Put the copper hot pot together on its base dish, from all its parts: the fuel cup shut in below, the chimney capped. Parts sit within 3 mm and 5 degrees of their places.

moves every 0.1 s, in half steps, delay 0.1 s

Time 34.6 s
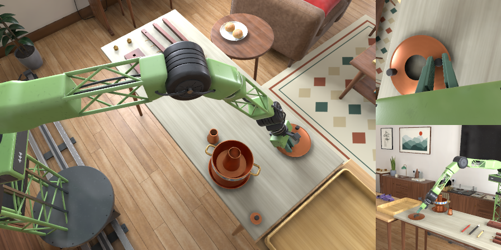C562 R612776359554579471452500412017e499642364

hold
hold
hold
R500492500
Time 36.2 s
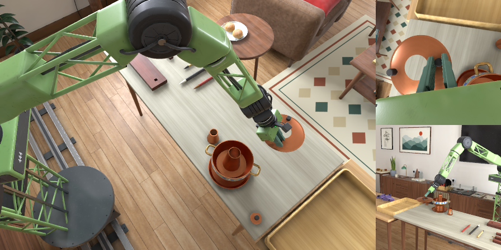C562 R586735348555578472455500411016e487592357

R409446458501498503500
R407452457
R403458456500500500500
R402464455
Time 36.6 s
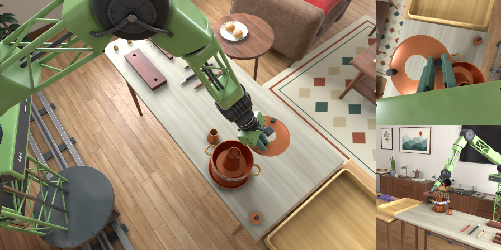C562 R567723339555579473456500410016e479573351

R402472455
R403486456500502500500
R411502459
R434520470502502501500
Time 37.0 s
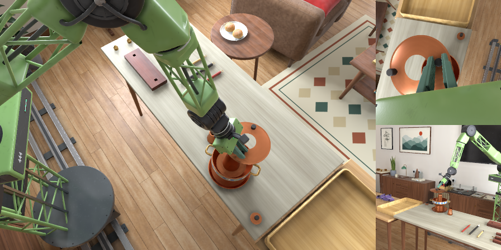C562 R546718329555579472456500410016e471561345

R459536480
R480536490500502500500
R493524497
R500510500
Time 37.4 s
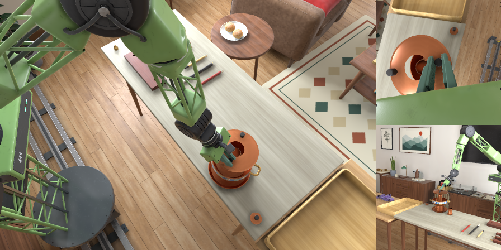C562 R538725326555579472455500411016e473563342

hold
R500500500
hold
hold
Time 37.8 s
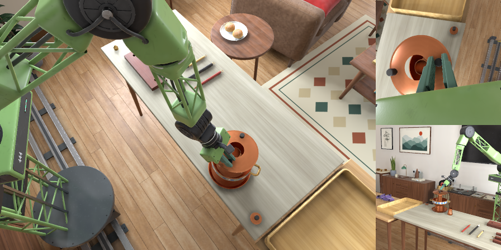C562 R538726326555579472455500411016e474564342

hold
R500506500
R501516503
R501532503501500498500
R500544500
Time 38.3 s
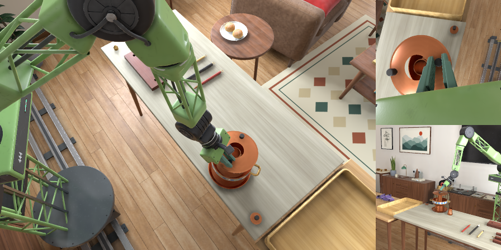C562 R538728326555579472455500411016e475566342

R500556500
R500560500
R499550502
R497536501
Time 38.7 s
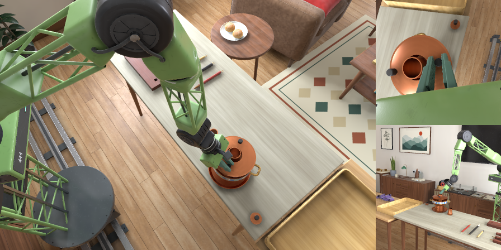C562 R538741326555579472455500411016e481576342

R500522500
R500516500
R500510500
R500506500
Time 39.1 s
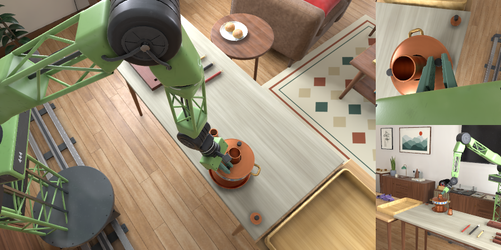C562 R538746326555578472455500411016e484581343

hold
R500500500
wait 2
R500500500500500500510
hold
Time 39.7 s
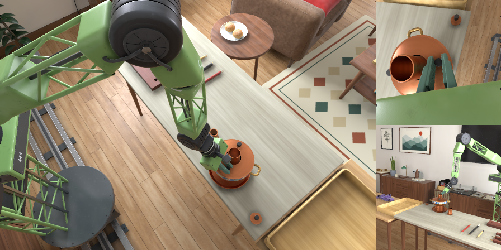C562 R538746326555578472455500411016e484582343

hold
hold
R500494500
R500480500
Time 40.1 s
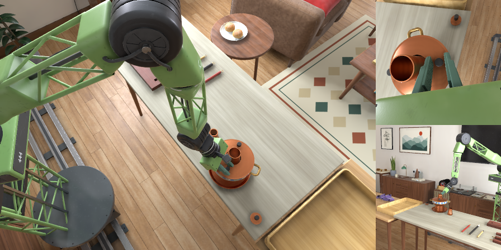C562 R538746326555578472455500411026e484582343

R499458504
R498436512
R495432530502498501500
R489444556501494503500
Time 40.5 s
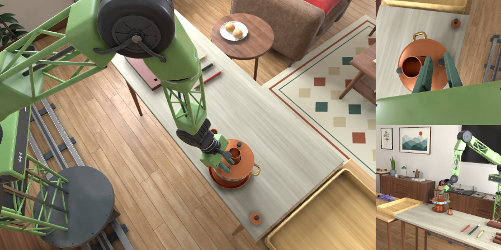C562 R538738327555578472455500411026e480575343

R486472580499490502500
R483498599499490502500
R483522605501490503540
R482536602501490503540
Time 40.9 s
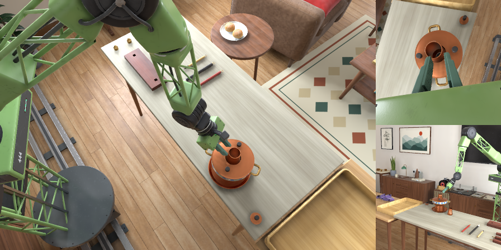C562 R535731343556579476460500408026e475568355

R483548599501490503540
R483558594501490503500
R484564586501490503500
R485570576502492501500
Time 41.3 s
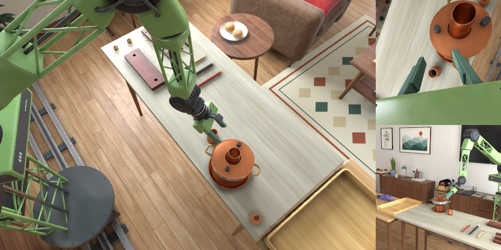C562 R531740364556580480467500406069e476576372

R491570557502494501500
R495568530
R498556510500498500500
R499538502
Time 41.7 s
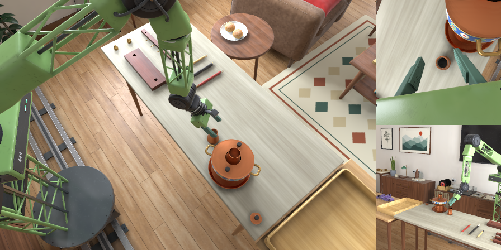C562 R529755377556581483471500404069e480589383

R500518500
R498508499
R500502500
hold
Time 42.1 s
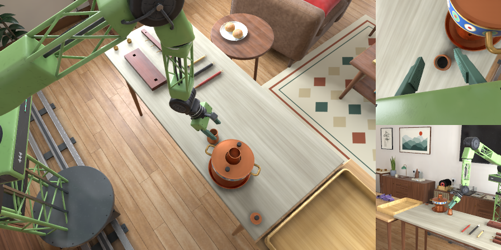C562 R529761377556581483472500404069e482595384

hold
hold
R500510500
R498520499
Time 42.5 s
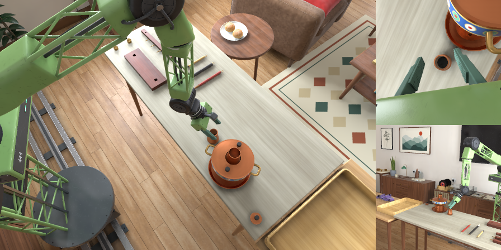C562 R529761377556581483472500404069e482594384

R496534499
R496540499
R496536499
R498526499500500500484
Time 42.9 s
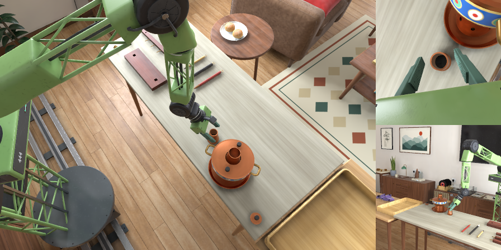C562 R528768377556581483472500404069e484601384

R500516500
R500514500
hold
hold
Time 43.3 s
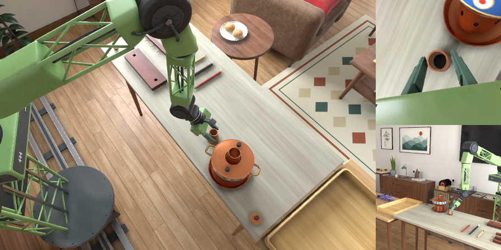C562 R528772376556581483472500404053e485605385

R500498500500498500480
hold
R501500498500500500500
hold
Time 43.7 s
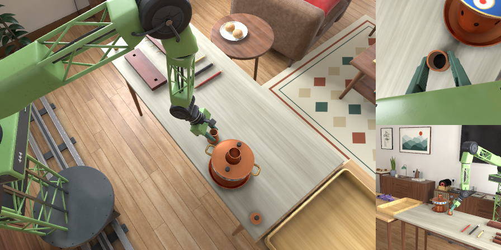C562 R528772376556581484472500404042e486605385

hold
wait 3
R500494500
R500484500
R500462500
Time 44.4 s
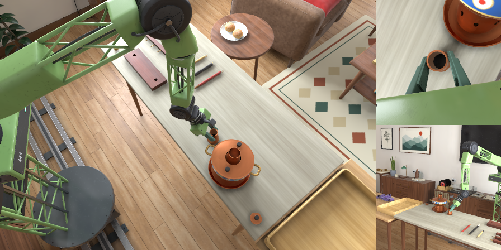C562 R528772376556581484472500404042e486605384

R501438498
R503412493500502500500
R505398487
R508392479500504500500
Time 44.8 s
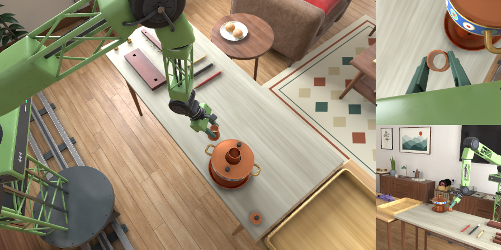C562 R528759376556581483472500404042e481593383

R512392470500506500500
R517396462500506500500
R520400454500506500500
R524408443500508500500
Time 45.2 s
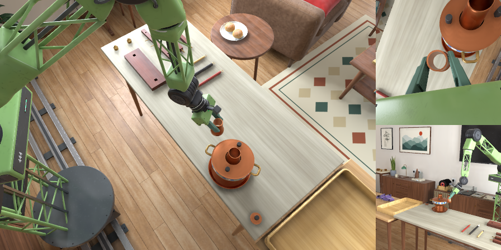C562 R531736370556581482469500405042e473571375

R528414434500510500500
R532426424500512500500
R534442419500512500500
R536470419500512500500
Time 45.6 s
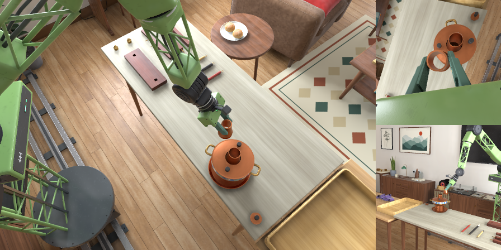C562 R537717356554581478462500408042e466557362

R533498427500512500500
R522526449498508499500
R512540470498504499500
R504538489
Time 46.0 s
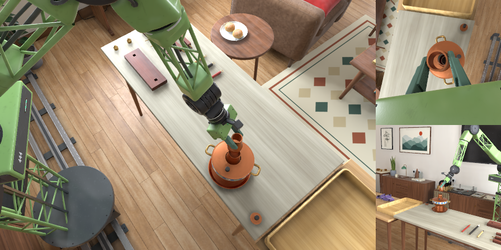C562 R543716341552581474455500411042e468557352

R501526496
R498512499
hold
hold
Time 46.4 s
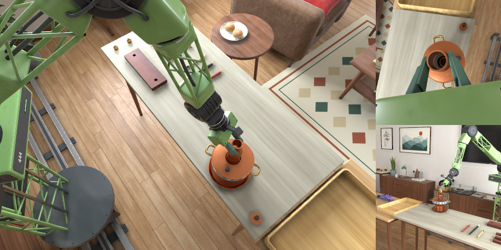C562 R544722339552581473454500411042e471562351

hold
R502506501
R502512501
R500516500
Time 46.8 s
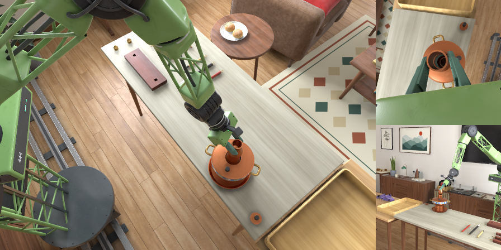C562 R544723339552581473454500411042e472562351

R500514500
R500514500
R500514500
R500512500
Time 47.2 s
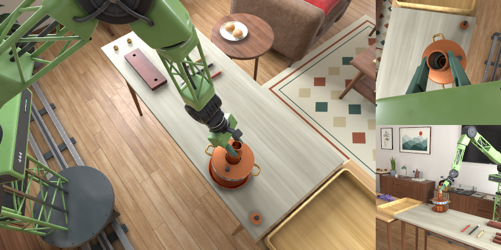C562 R544726339552581473454500411042e473565352

R500510500
hold
hold
hold
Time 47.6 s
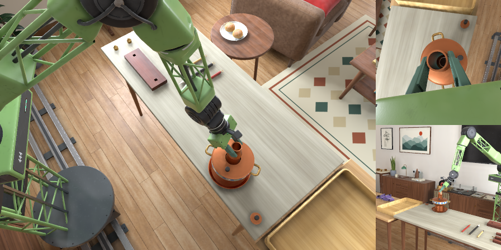C562 R544728339552581473454500411042e475567352

hold
R500500500500500500516
hold
hold
hold
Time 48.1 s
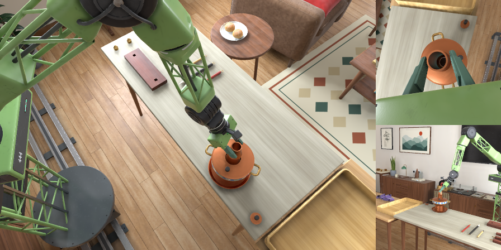C562 R544728339552581473454500411055e475567352

R500498500
R500488500
R500476500
R498456499
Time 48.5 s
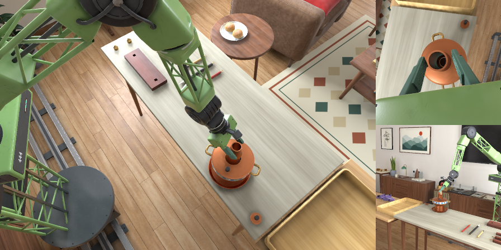C562 R544727339552581473454500411058e474566352

R501446498
R507454483502502501500
R517474462502504501500
R530502434500508500500
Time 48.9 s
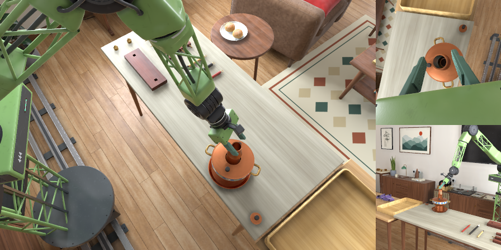C562 R545717338552581473454500411058e469558350

R536522418500508500500
R540542408500508500500
R540552408500508500500
R539560412500508500500
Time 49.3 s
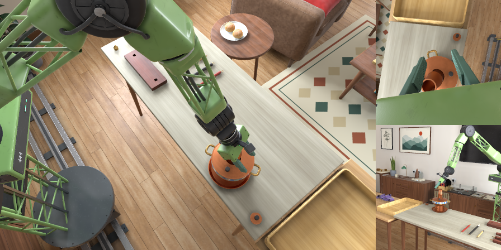C562 R552721321550581471449500414058e473563338

R535564415498508499484
R534570419498506499500
R534574423500504500500
R532580429500504500500
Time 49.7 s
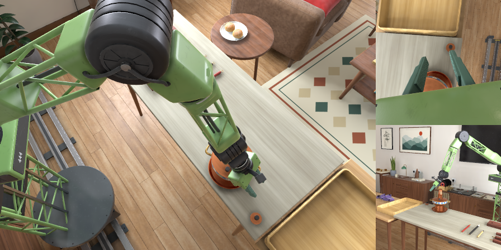C562 R560735303548581467444500417043e482578326

R528584434501504498500
R525592447501504498500
R519596458
R511590476498502499500
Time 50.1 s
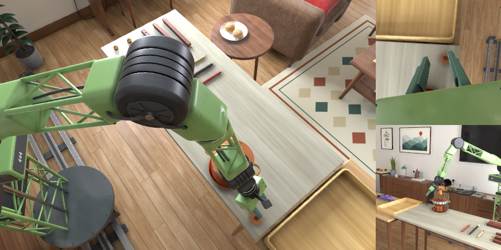C562 R566753289547581467442501419042e489596315

R504576491
R501552498
R498532499
R498512499
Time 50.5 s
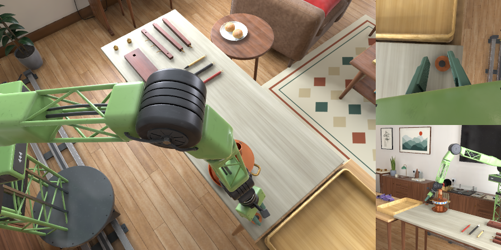C562 R568770285547581465441500419042e494611313

R500502500
hold
hold
R497510501
R496518500
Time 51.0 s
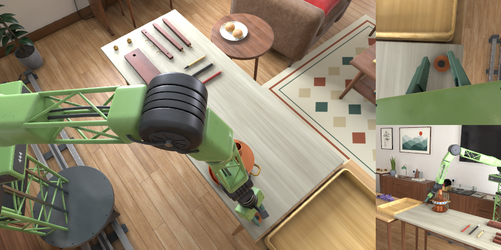C562 R568771285547581465441500419042e495612313

R496524500
R496522500500498500484
R497518501
R500512500
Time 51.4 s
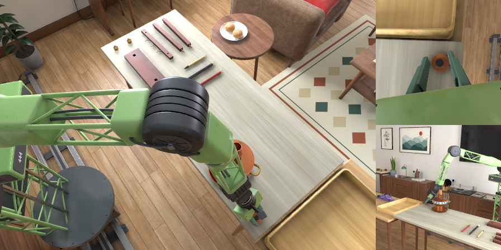C562 R567776286547581466441500419040e496616312

hold
hold
R500500500500500500474
hold
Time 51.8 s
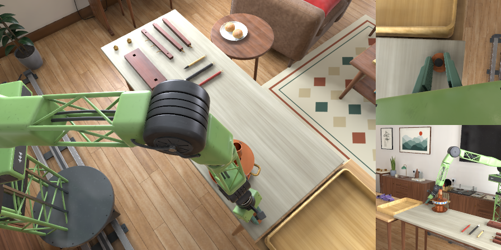C562 R567777286548581466442500419026e496617312

hold
hold
hold
hold
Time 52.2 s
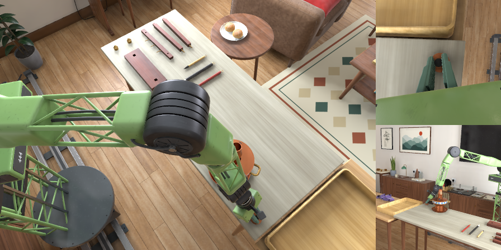C562 R567777286548581466442500419016e496618312

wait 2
R500494500
R500486500
R500466500
R499446502
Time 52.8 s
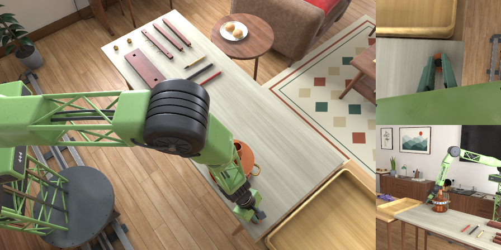C562 R567776286548581466442500419016e496616312

R497424507
R492408514
R489400522
R487400529
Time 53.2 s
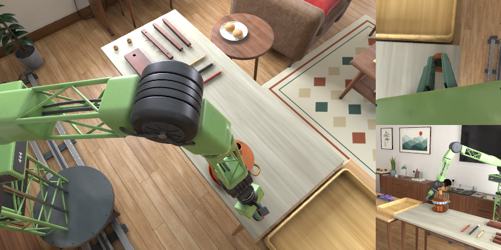C562 R566761287548581466442500419016e492602314

R485404539500498500500
R482408547
R480412552499496502500
R477416558499496502500
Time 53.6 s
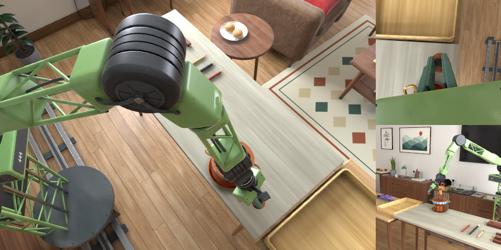C562 R563740295548581466442500418016e484583320

R475422565500496500500
R471426568500496500500
R471432575500494500500
R470438578500494500500
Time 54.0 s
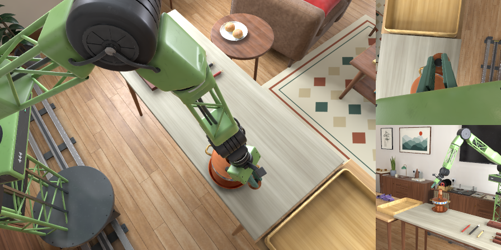C562 R557722309549581468445500416016e476567330

R465446583500492500500
R465454585501492503500
R469468580501492503500
R472484571500492500500
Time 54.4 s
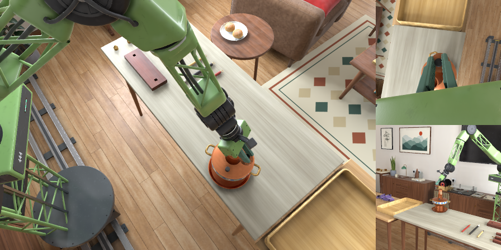C562 R550710326551581471450500413016e467555342

R482504553500494500500
R487520534500496500500
R495526517
R498520506
